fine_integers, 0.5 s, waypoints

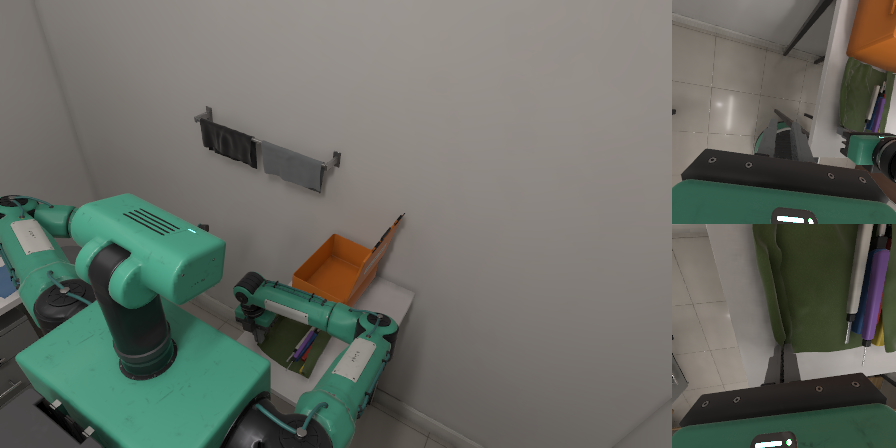R 441 106 32, 1 -12 -99, 11 -99 12, 2. L 460 312 140, 25 -20 -95, 0 -98 21, 20. Base. Camera -138 -368 1063, 72 33 -61, 49 -87 10
44142,10638,3182,30148,1604,74,215,45999,31201,14040,29090,448,3764,2015,0,0,0

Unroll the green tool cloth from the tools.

43813,11122,1876,29750,174,200,2054,45958,31196,14038,29088,448,3763,2015,27,-47,7
